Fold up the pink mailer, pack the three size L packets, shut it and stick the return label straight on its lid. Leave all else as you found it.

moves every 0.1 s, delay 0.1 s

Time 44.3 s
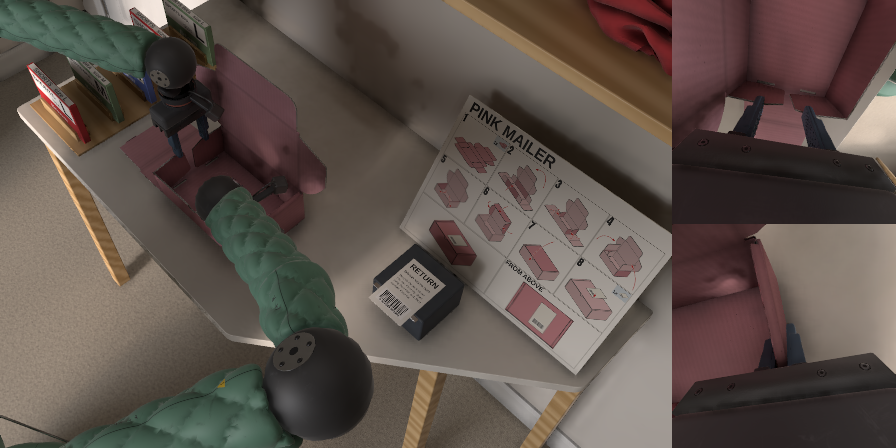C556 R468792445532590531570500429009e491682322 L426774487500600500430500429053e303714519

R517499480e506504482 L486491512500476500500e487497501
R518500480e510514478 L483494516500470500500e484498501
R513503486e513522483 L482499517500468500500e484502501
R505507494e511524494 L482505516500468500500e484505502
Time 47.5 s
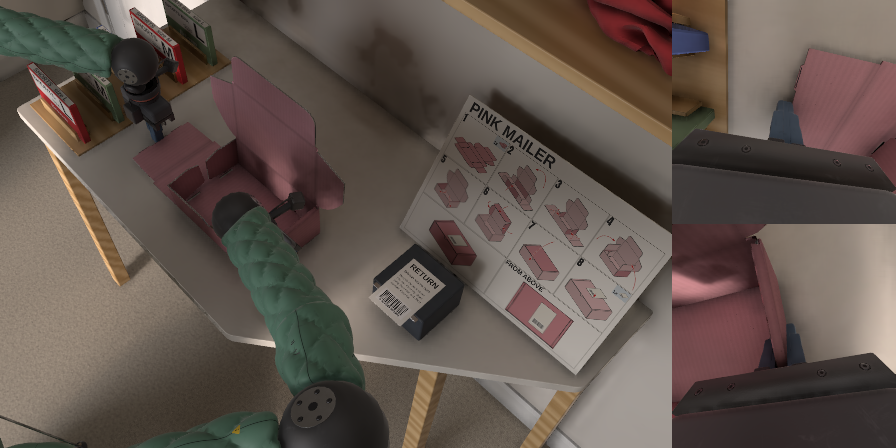C556 R476792436532590530570500428009e496689311 L402794508502600497570497428000e275723520

L507476491487500487500
L510475488486500487500e488505499
L513476485487500487500
L517478481490500490500
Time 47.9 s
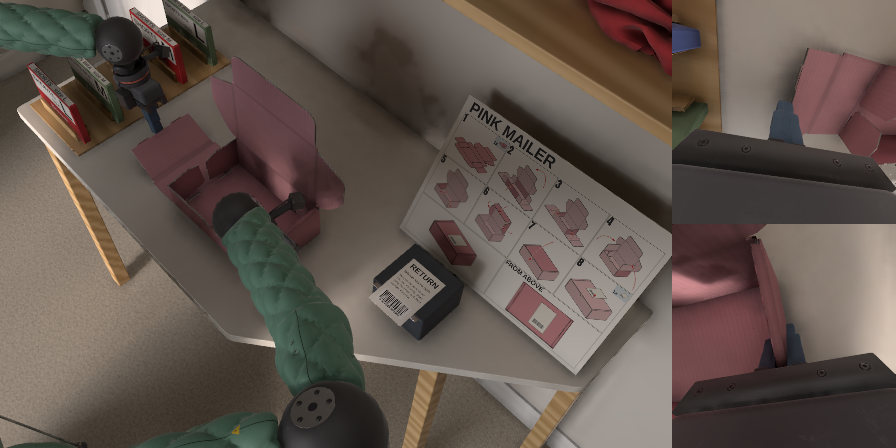C556 R476792436532590530570500428009e496689311 L405785505519596480567472431000e268725519

L520482477493500494500
L522487475497500497500
L521493477501500500500e527494503
L517499481503500502500e528491502
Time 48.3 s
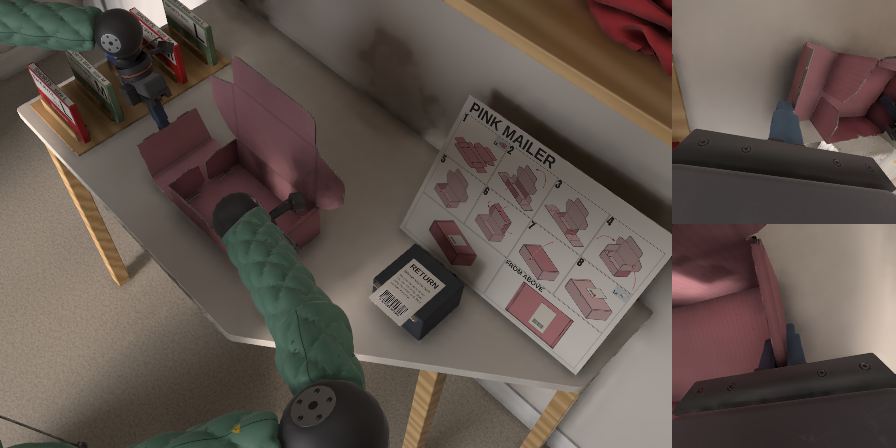C556 R476792436532590530570500428009e496689311 L413779498526592473565462434000e272725519

L512504486503500503500e524496502
L501511497e509506502
L490516509499500499500e490513501
L487520512494500494500e481517499
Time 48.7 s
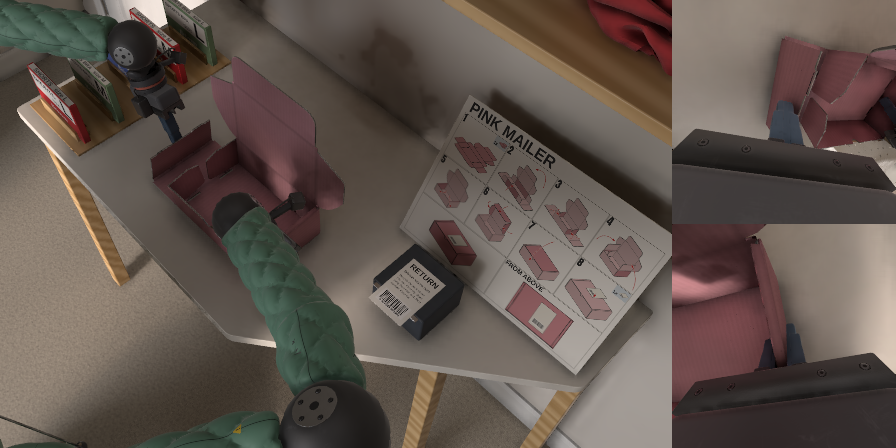C556 R476792436532590530570500428009e496688311 L417781493523594476566467433000e279723520

L492520506489501490500
L499508500487500488500
L504492495487500487500
L509482490488500487500
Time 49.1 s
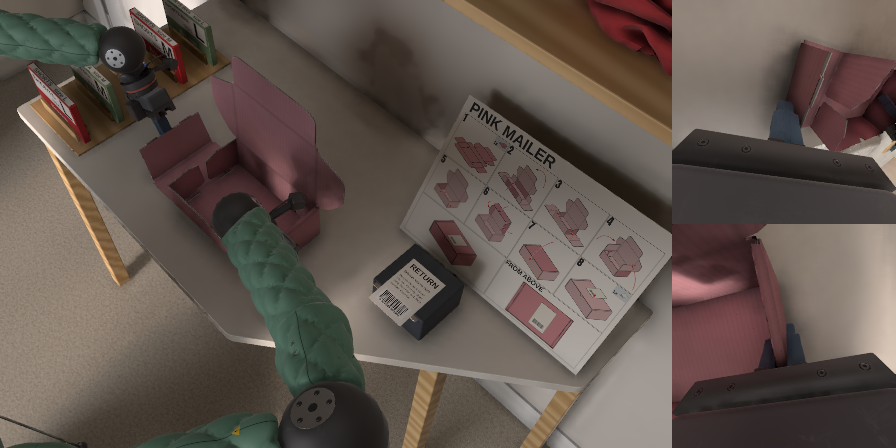C556 R476792436532590530570500428009e496689311 L414788497536585462560447439000e267732519

L512478487488500487500
L510483489491500491500
L504491494
L501497497
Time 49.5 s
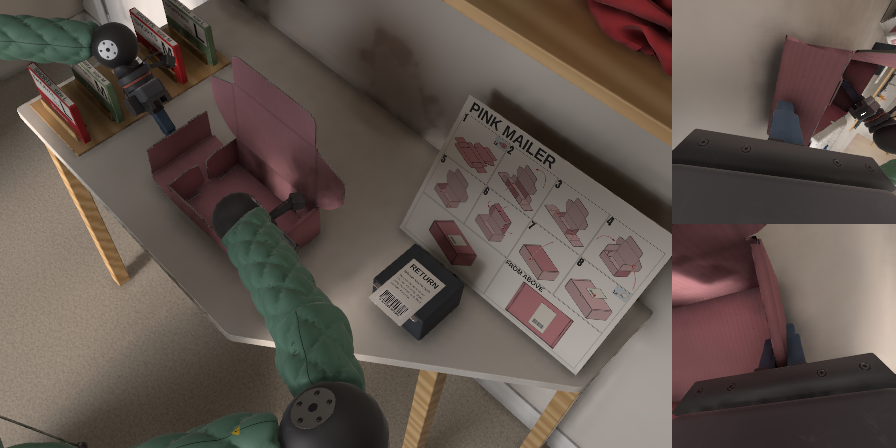C556 R476792436532590531570500428009e496689310 L418781493548572450550431448000e265735519

hold
L500499499500500500540
L500499499500500500540
L500499499500500500540
L501498498500500500540
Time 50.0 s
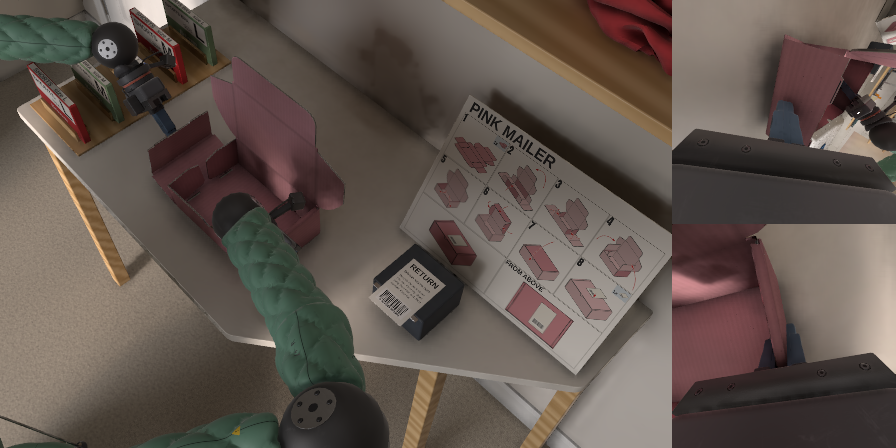C556 R476792436532590531570500428009e496689311 L418781493548572450550431448016e265735519

L501498498500500500523
hold
hold
L510498488498500498500
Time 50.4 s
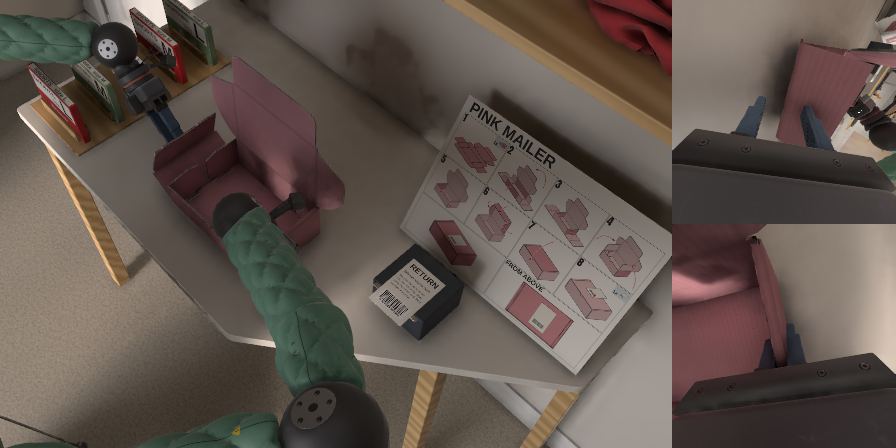C556 R476792436532590531570500428009e496689311 L418780493548572450550430448050e265735519

L523496474494500494500e521506504
L529495468493500494500e527504504
L526493471495500495500
L521494476
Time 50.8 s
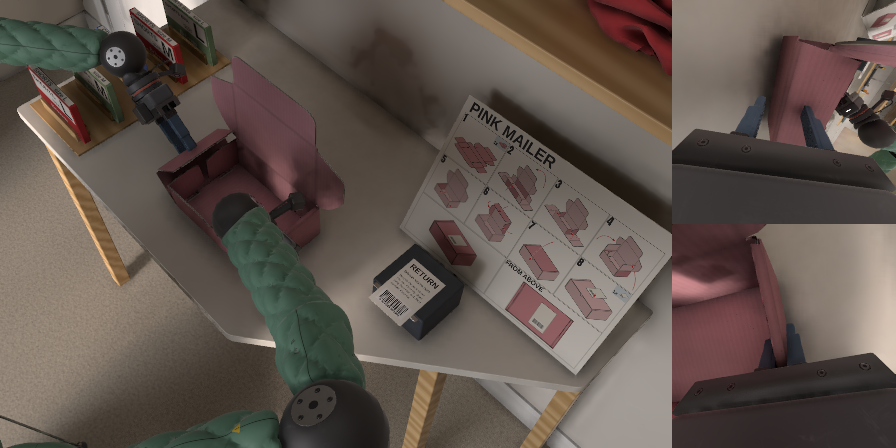C556 R476792436532590531570500428009e496689311 L426779485553565446546424453050e271736520

L517494481501500500500
L514496484503500503500
L509499489505500505500
L506501493510498506500
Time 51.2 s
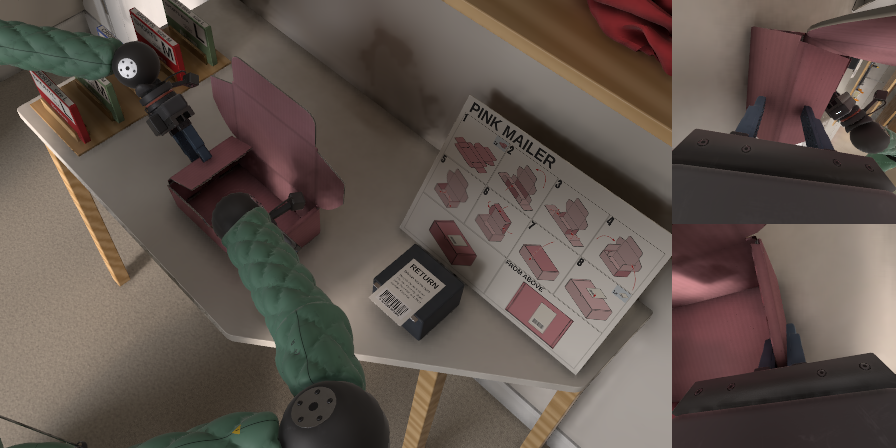C556 R476792436532590531570500428009e496689311 L434777476552566446546425453050e281734521

L504502496514496507500
L504503497517494507500e521472499
L503504498518494506500e522472498
L503504498518495506500e522475498
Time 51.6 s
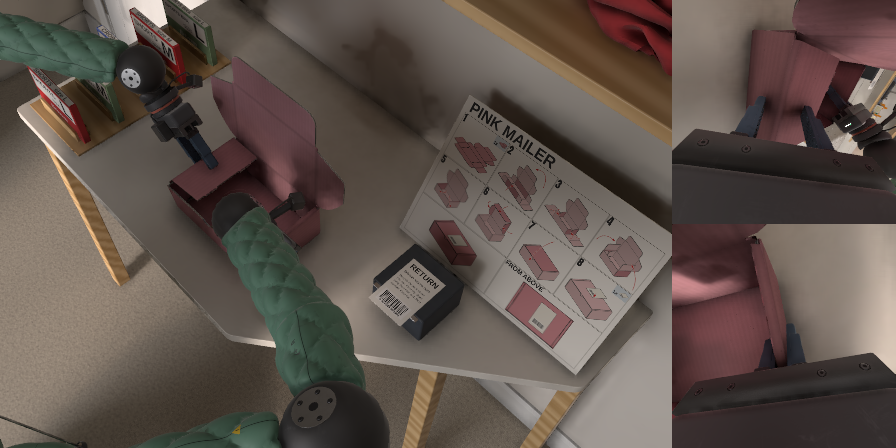C556 R476792436532590531570500428009e496689311 L436778475548580465556441442050e287722521

L503505498517495506500e525478497
L503506499518495506500
L503507499519496506500
L503508499518497505500
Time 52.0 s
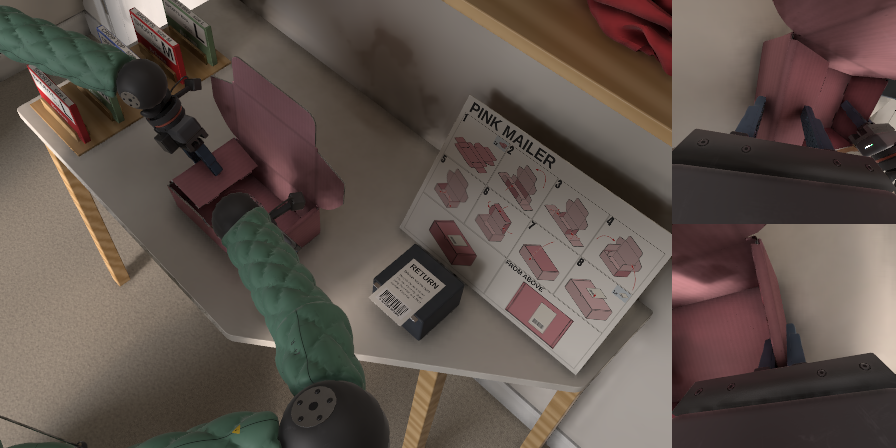C556 R476792436532590531570500428009e496689311 L437780475543590490565462434050e296713519

L503509499518497505500
L501511500518498504500
L501510501518499504500
L500510501516499503500e528490494
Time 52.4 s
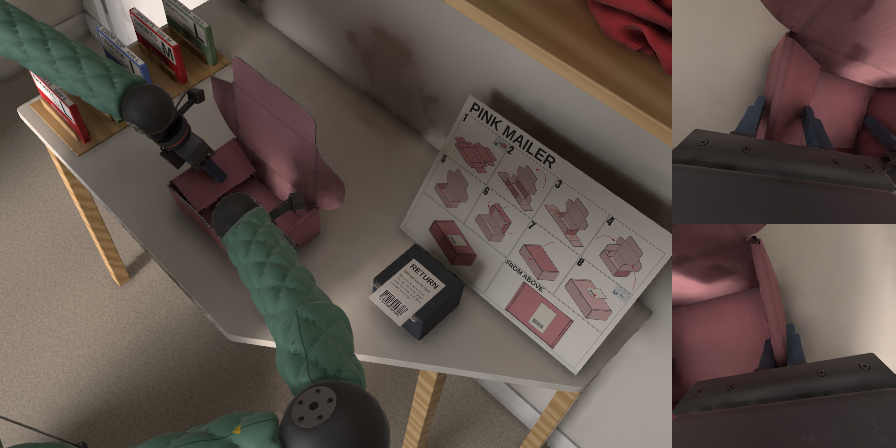C556 R476792436532590531570500428009e496689311 L437783475537592513569482430050e303708518

L499508502514499503500e523490495
L498505502509499502500
L499501500504500501500
hold
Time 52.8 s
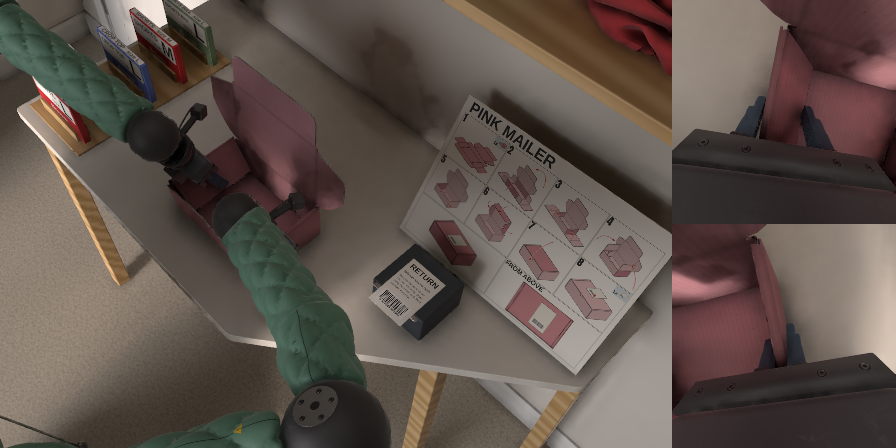C556 R476792436532590531570500428009e496688311 L437787476533589531570499429050e312703516

hold
L494503505500500500469
L490506510
L492506508
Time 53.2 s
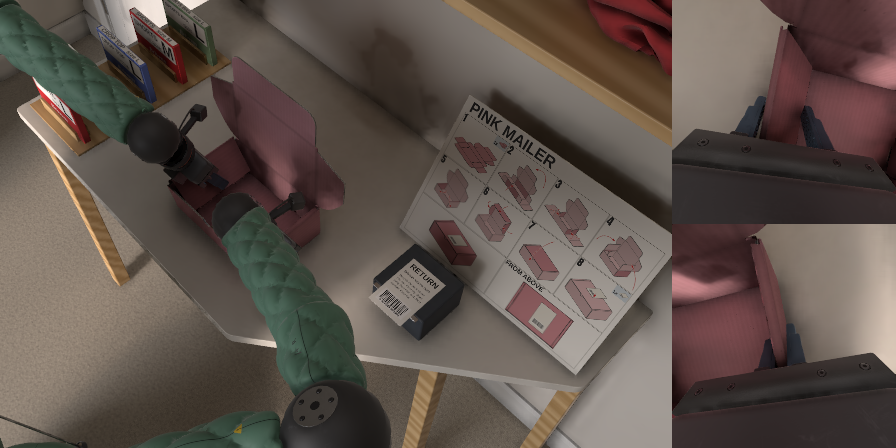C556 R476792436532590531570500428009e496688311 L436789478533589531570500428050e309705516

L497504503
L499505500
L499508499
L499509500
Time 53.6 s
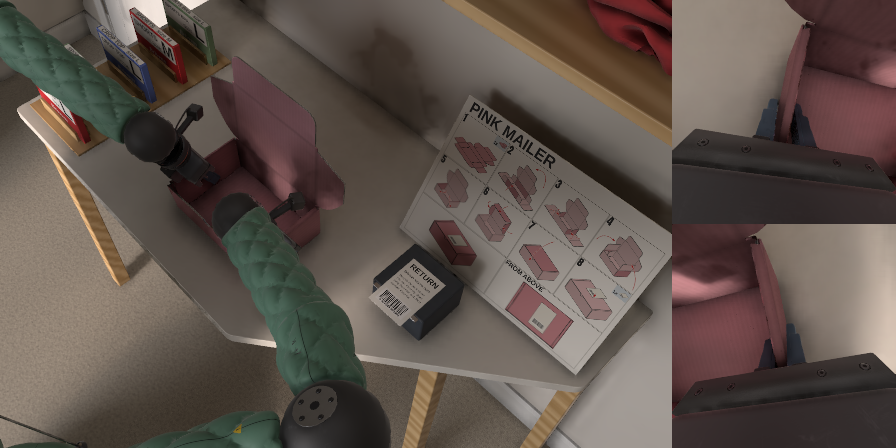C556 R476792436532590531570500428009e496688311 L435790479533589531570499428019e308706517

L499508500
L499509500
L499510500e506504500
hold
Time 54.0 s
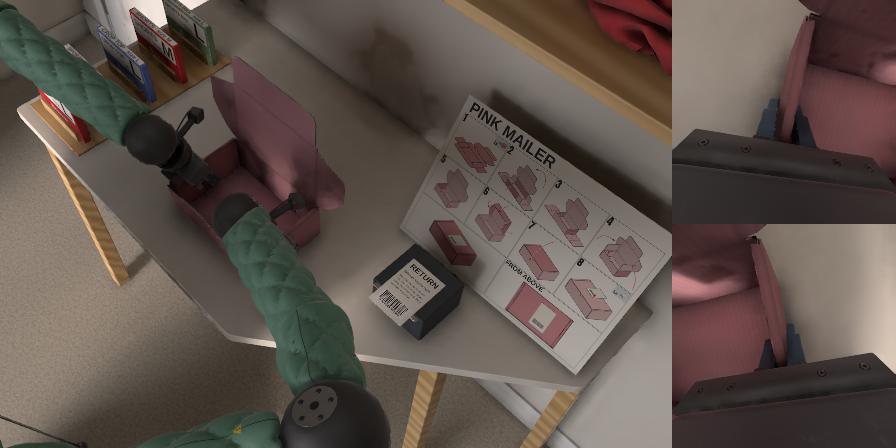C556 R476792436532590531570500428009e496689311 L434792479532590531570499428019e309707517

L500508501
hold
hold
L500507501502500499487
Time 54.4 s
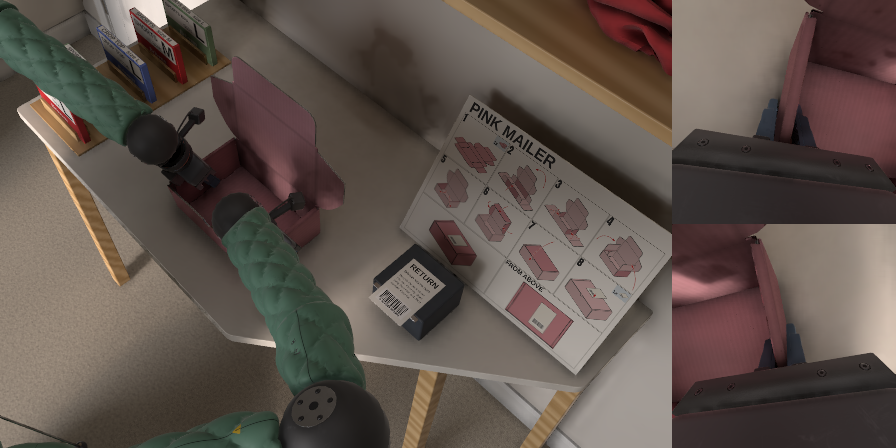C556 R476792436532590531570500428009e496689311 L434793479531590530570500428019e310706517

hold
L500507501502500498500
hold
L501506500
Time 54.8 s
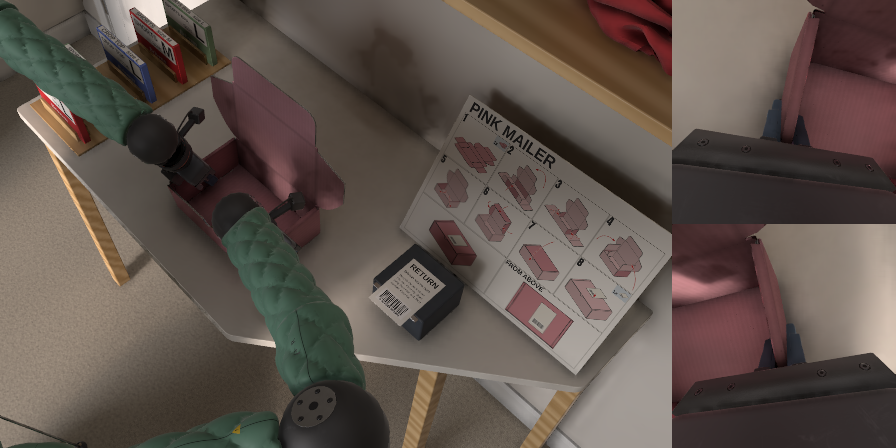C556 R476792436532590531570500428009e496689311 L434793479531590530570500429009e309706517

L501500500
L501494500
L501493500
L501494500
R500506500 L501500499
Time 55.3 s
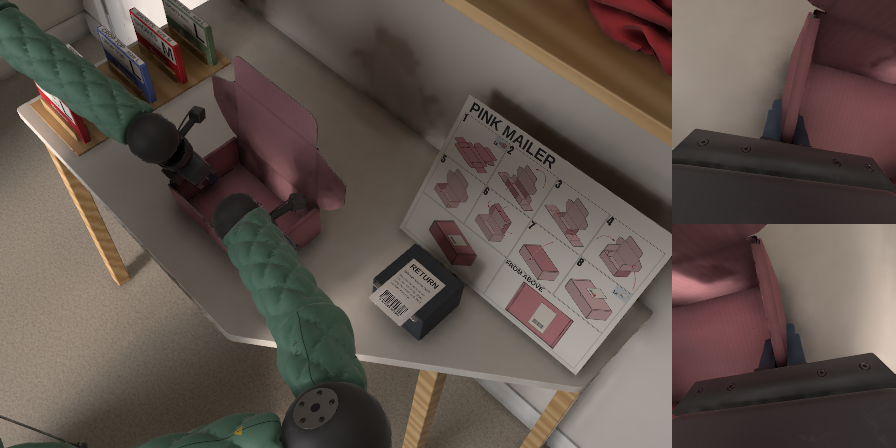C556 R476792436531590531570501428009e496689311 L434792479530590531570501428009e310706517

R501507500 L500507499
R501511500 L500510499
R501514500 L501512499
R501517500 L501514499
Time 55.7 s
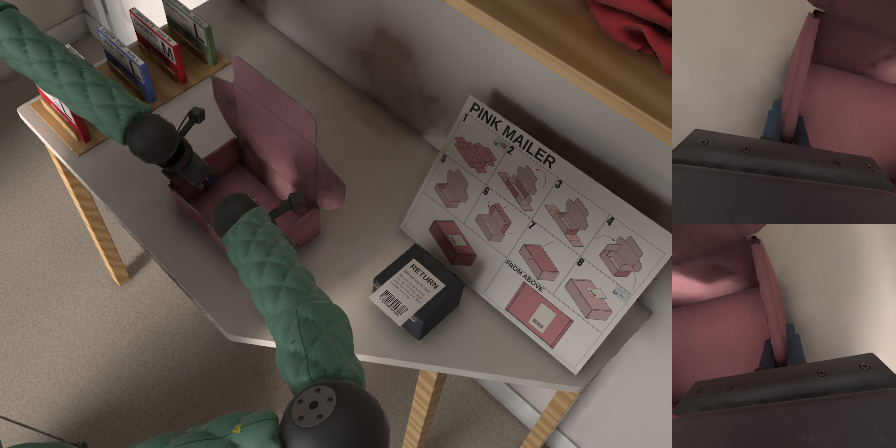C556 R476792436532590531570500428009e496689312 L434793479531590530570500428009e310707517

R501519500 L501516500
L500517500
Le506508500
hold
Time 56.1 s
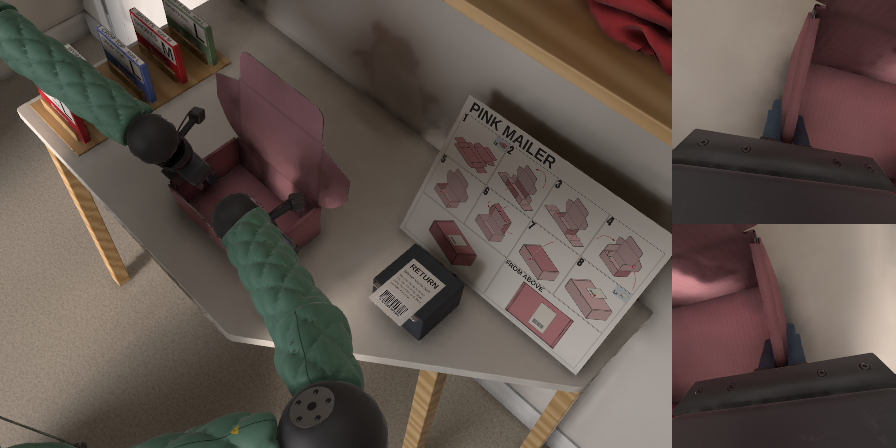C556 R476792436532590531569500428009e496689312 L434793479531590530570500428009e310707517

R501518500
hold
hold
hold
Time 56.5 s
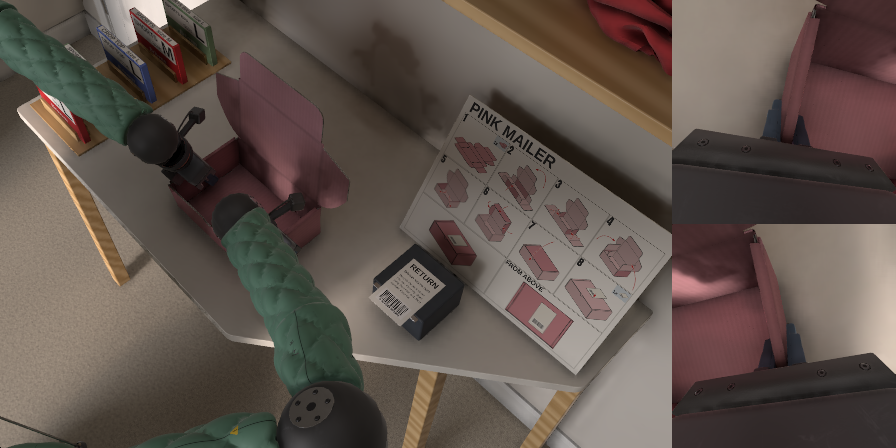C556 R476792436532590531569500428009e496690312 L434793479531590530570500428009e310707517

hold
hold
hold
R501517500501500499513 L501516499502500498513
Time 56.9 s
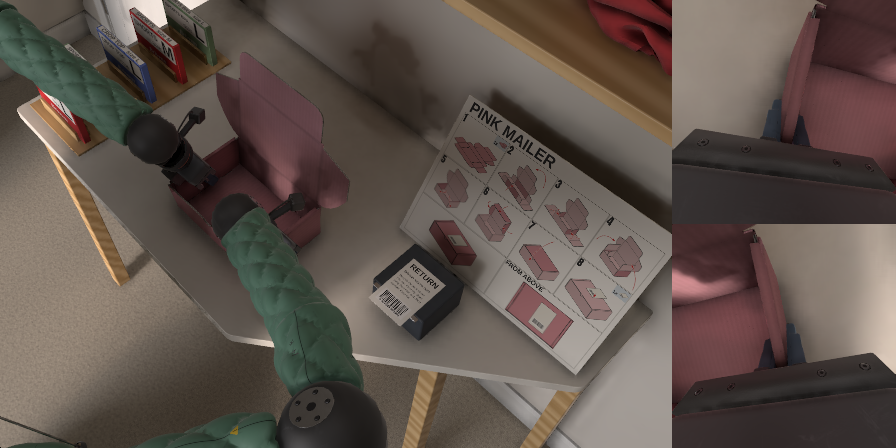C556 R476792436532590531569500428009e496690312 L434793479531590530570500428009e310707517

L501515499
R501516500
hold
hold
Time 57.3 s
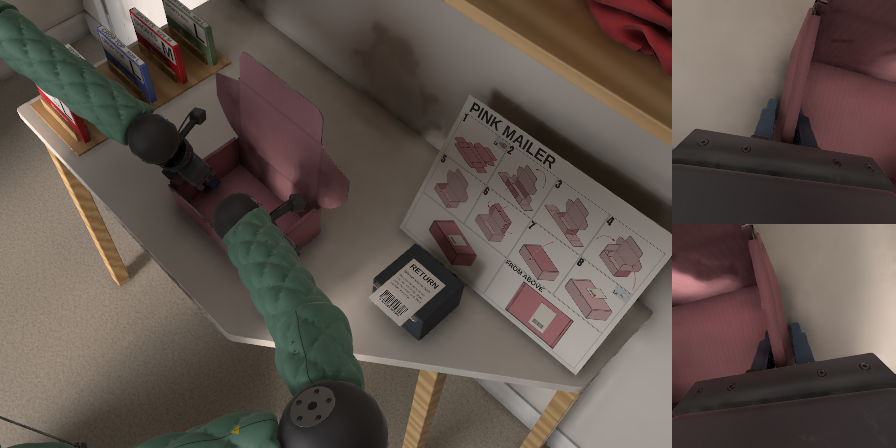C556 R476793436531590530570500428022e496690312 L434793479531591529570499428022e310707517

hold
hold
hold
R503514501503500497484 L500514501504499497484
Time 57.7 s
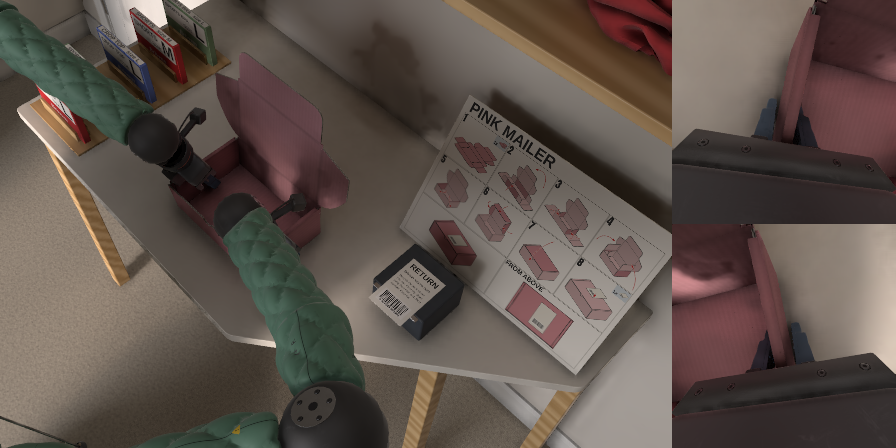C556 R476793436530591529570500428022e496690312 L434793479531591528569499428022e310707517

R503516501 L500515501
L500517501
R503517501
L501517500504500497500
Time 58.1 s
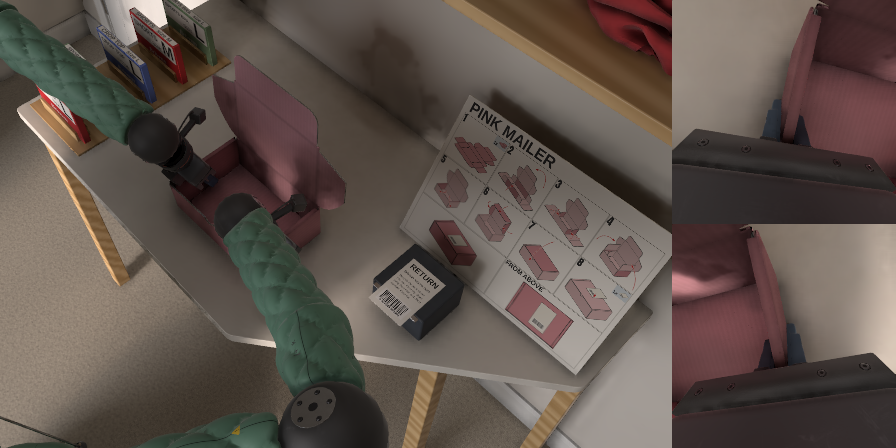C556 R476793436530591529570500428009e497690312 L434794479530591529570500428009e310707517

hold
hold
R502517501503500497504 L501517500503500496504
hold
hold
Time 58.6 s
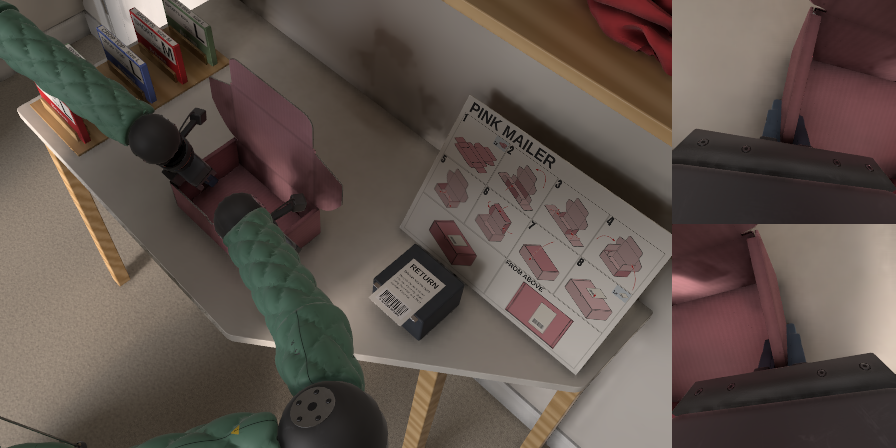C556 R476793436530591529570500428009e497690312 L434794479530591529570500428009e310707517

hold
hold
hold
hold
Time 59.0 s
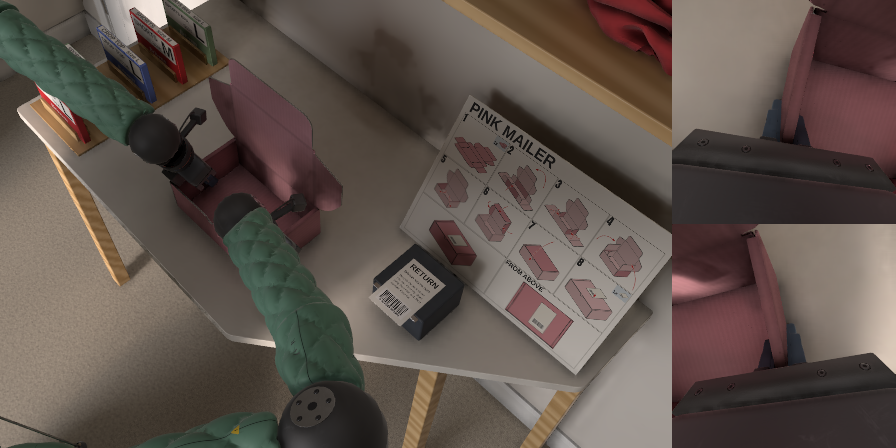C556 R476794436530591529570500428009e496690312 L434794479530591529570500428009e310707517

hold
R502514501503500497513 L502513501503500496513
R502510501 L502510501
R502506502 L502506501
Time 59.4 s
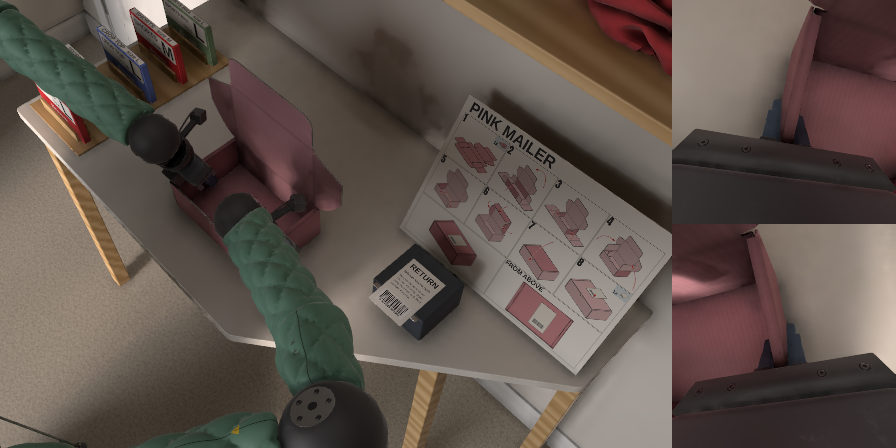C556 R476793436530591529570500428019e496690312 L434794479530591529570500428015e310707517

R502504501 L501504501
R502502501 L501502501
R502499501 L500499500
R502491500 L500491500e501495499
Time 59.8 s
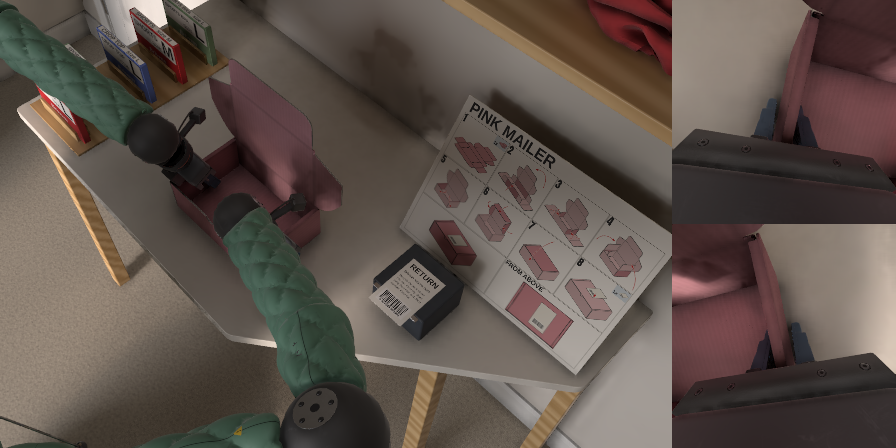C556 R476793436531590530570500428022e496690311 L434793479531590530570500428022e309707517

R500484500 L500483500
R498485499 L499485498
R498493498 L498493498
hold
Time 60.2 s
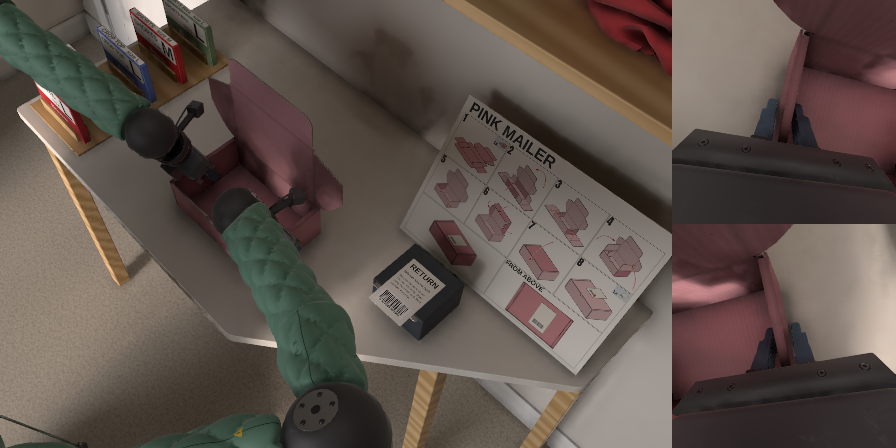C556 R476788436532589531570500428022e496687309 L434788479533589531570500428022e308704516

hold
hold
hold
hold
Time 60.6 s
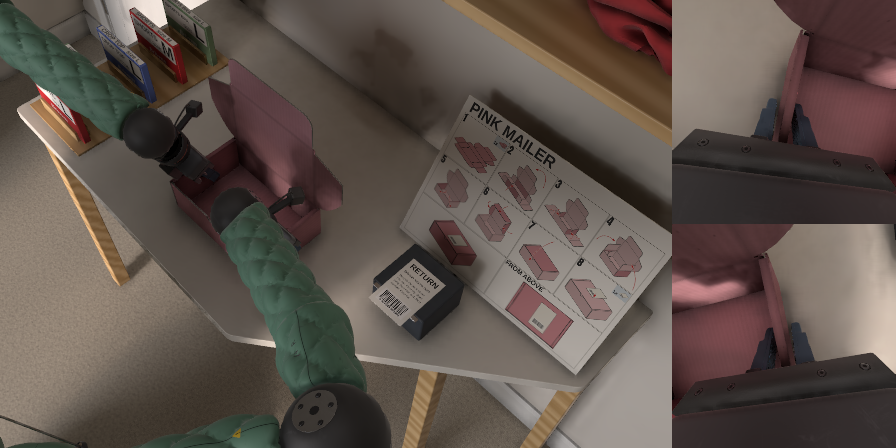C556 R476788436533589531569500428022e496687310 L434788479533589531570500428022e308704516

R500500498 L499500498
Re500502505
L500500499
hold
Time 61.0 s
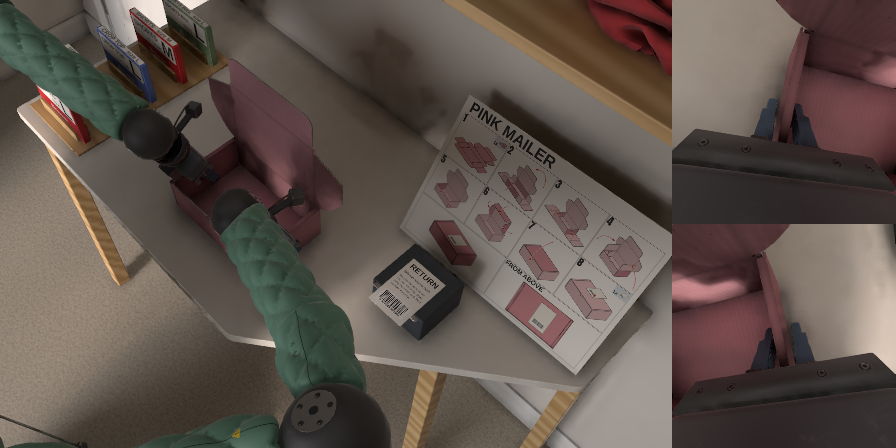C556 R476788436533589531570500428022e496687309 L434788479533589531570500428022e308704516

hold
R498484498500500500523 L498483497500500500523
R497468495 L495466497e495487497
R498456488500503502500 L488454499500504503500e487481496
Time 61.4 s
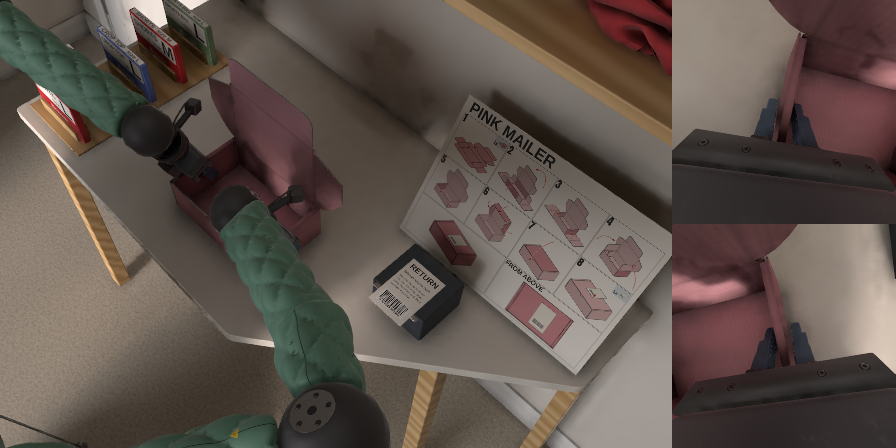C556 R476784436533589531570500428022e495686309 L434784479533589531570500428024e307704516

R502455481499507505500 L480453504499508506500e478484497
R510459474499513510500 L471458512498514510500e467490499
R516467471498517515500 L464467520498519512500e462498500
R520478474499520518500 L461476527499522512500e458505501
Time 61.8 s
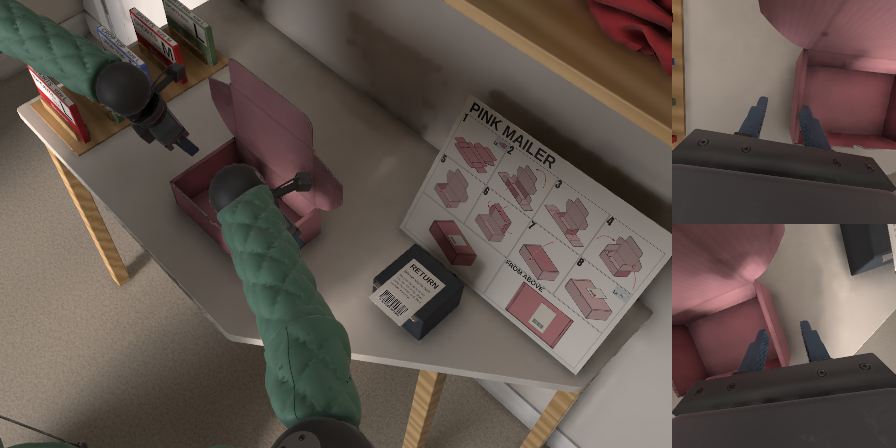C556 R478766427527593526559506419045e493679297 L424766482528593525557505418045e295696515

R521484480499521520500 L460481532499524511500e456510501
R519489487500520520500 L461486535499525509500e458516501
R519491490501520520500 L460489537499526508500e459518500
R519493493501520520500 L459491536499526508500e462518499
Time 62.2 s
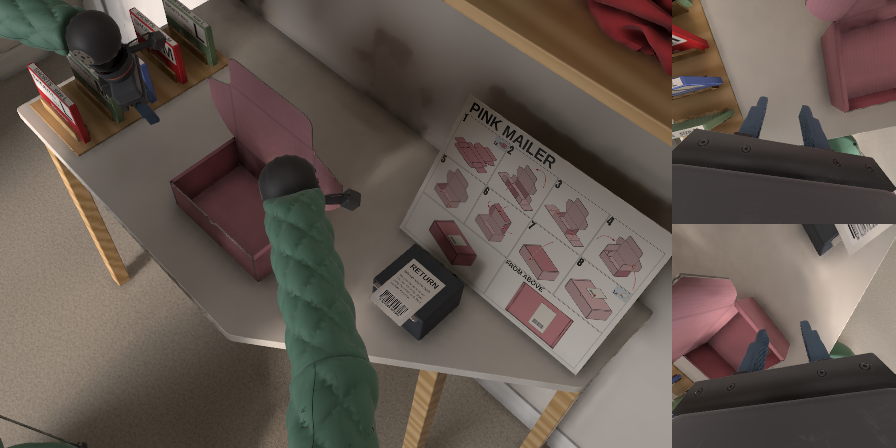C556 R488760419503598521524519405045e495684283 L405758498521597513519510402045e269701515

R519493494501521521500 L457492533500527508500e464516497
R519494496502521521500 L454493530500527507500e464518496
R519494497502520521500 L450495526500528507500e464518494
R518494500502520521500 L447498520500528508500e465518493
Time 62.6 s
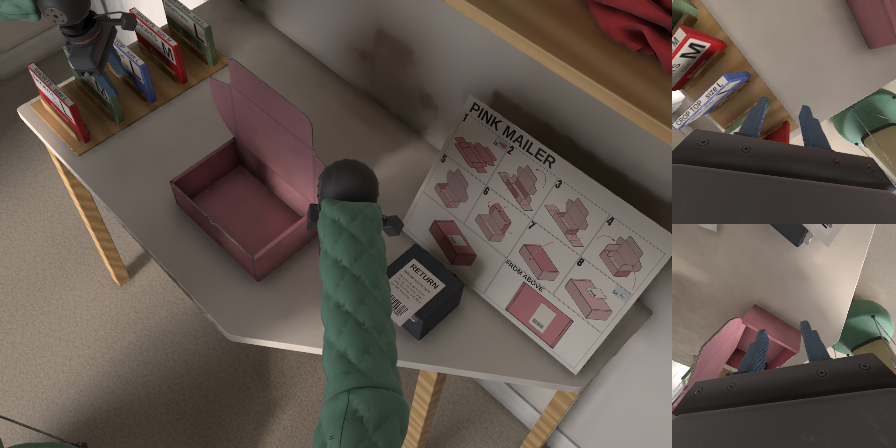C556 R496757418480595525488523403045e497691278 L385755512514599505477509403045e251709512

R517495502502520520500 L447499515500526508500e467517492
R517495505502520520500 L446500513500526507500
R517496507502520520500 L446500512500526507500
R516497512502520521500 L450501511499524507500
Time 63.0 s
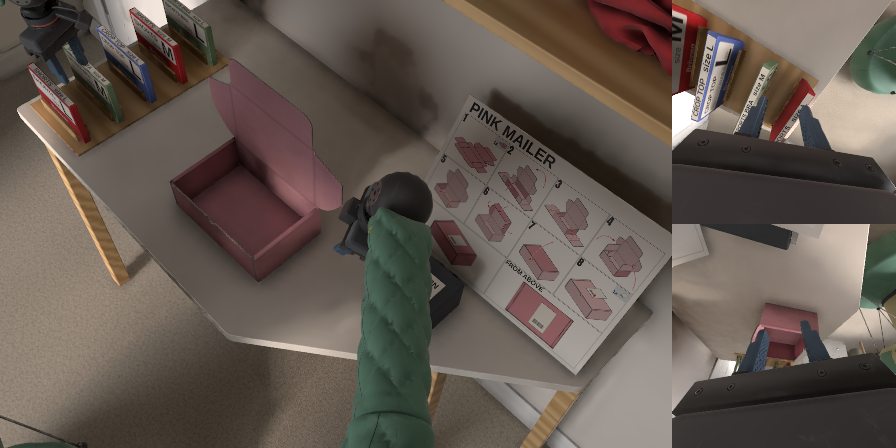C556 R503755420463586534458517411045e499697277 L365756517507600501445505416045e238716508

R515497515502520520500e506516511 L459500509500519506500
R513498515502518518500e505513511 L477500505500511504500
R511498513502514514500 L492499501
R507499507501508508500
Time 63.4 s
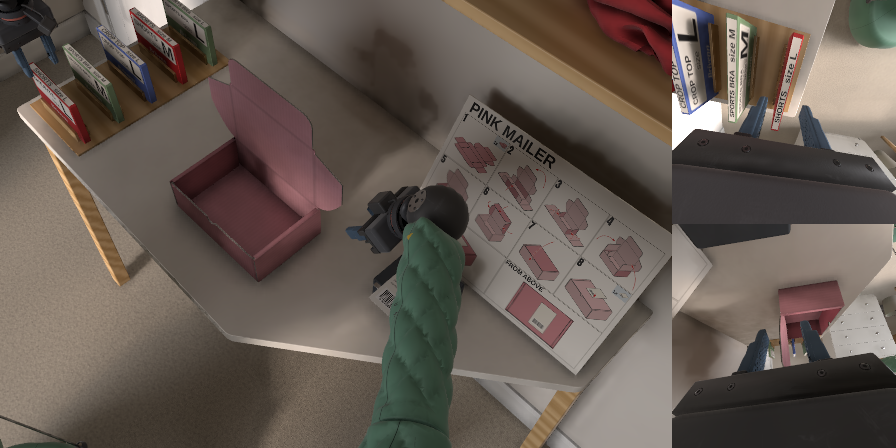C556 R509755427451572549430502428045e501704278 L351756521500600499427500432045e227723504

R502499501501503503500
hold
hold
R500498499500500500500
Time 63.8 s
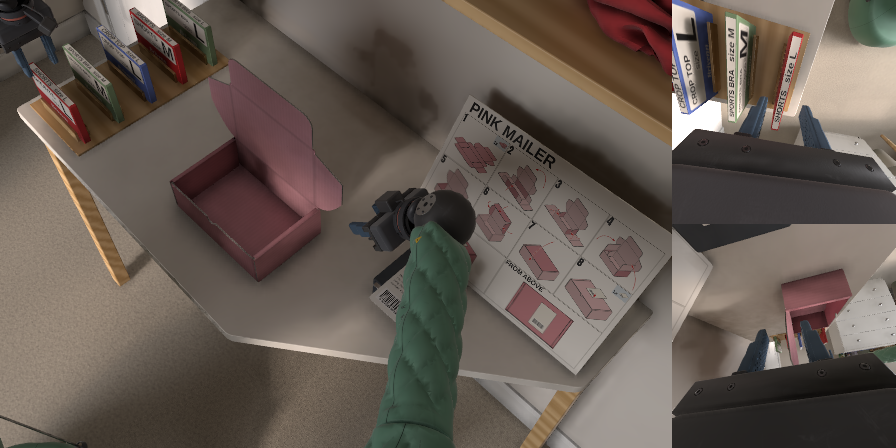C556 R510755428451571551428500430045e501705278 L351756521500600500427500431045e227723504

R500499499
L501498498
L501497498
hold
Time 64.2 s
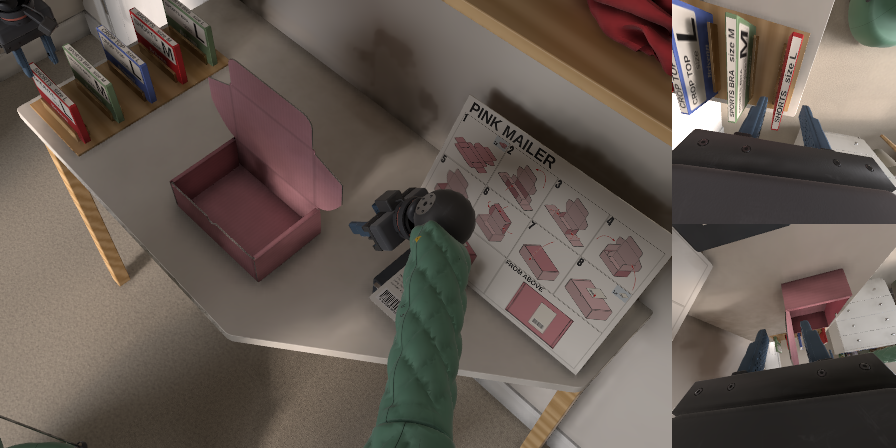C556 R510755428451571551428500430045e501705278 L351756521500600500427500431045e227723504

hold
hold
L502510498
L503522496
L503528496
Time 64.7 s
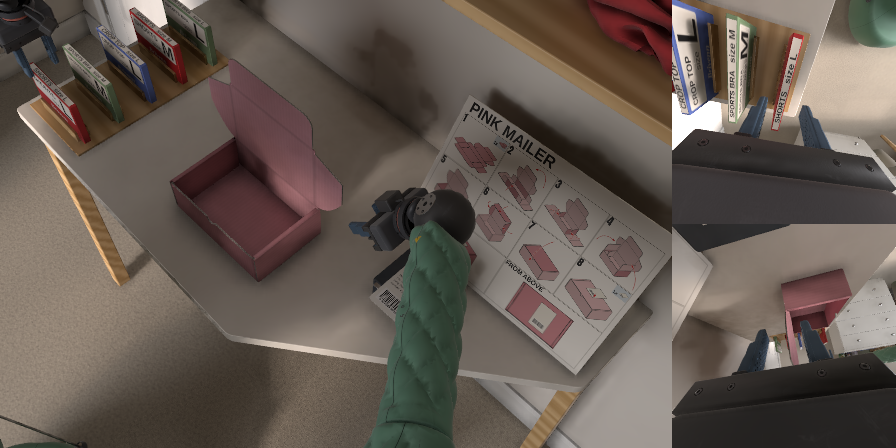C556 R510755428451571551428500430045e501705278 L352759521500600500427500431045e228724504

R500499499 L502526498
L501524498e504500502
L500520498
L500511498
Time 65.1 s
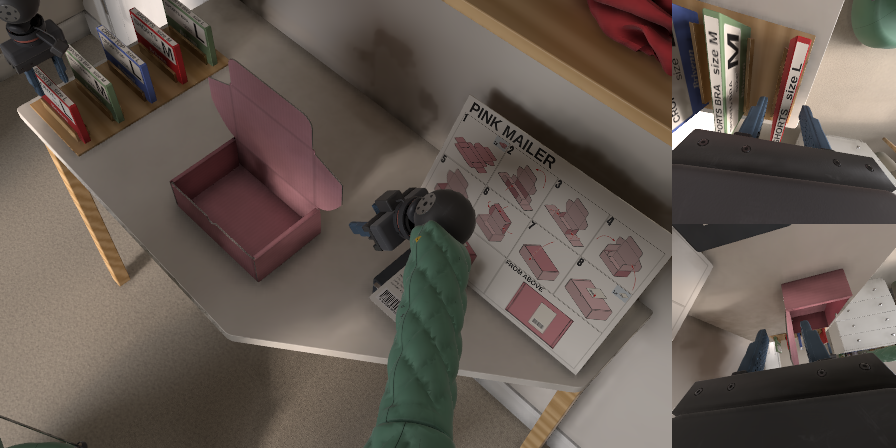C556 R510755428451571551428500430045e501705278 L352771520500600500427500431045e227726504

hold
L500498499
hold
hold
hold
